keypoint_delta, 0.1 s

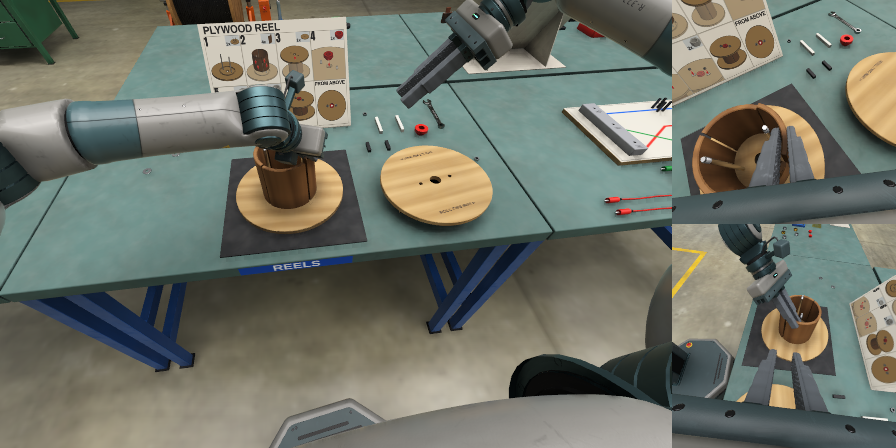R 135 302 543, -69 72 -8, -11 1 99, 24. L -60 451 551, 18 77 61, 97 -2 -26, 11. Base. Camera 1448, 0 79 61, 100 0 0

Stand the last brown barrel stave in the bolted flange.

R500500500 L500504493489497507510496502 B500500500
